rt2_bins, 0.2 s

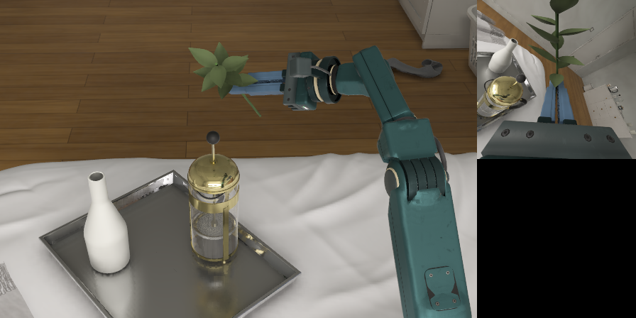R 477 -155 333, 91 27 -31, 41 -61 67, 3. Camera -99 475 845, 53 -59 -61, -74 -68 1

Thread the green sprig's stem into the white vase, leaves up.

0 143 155 147 157 124 118 237
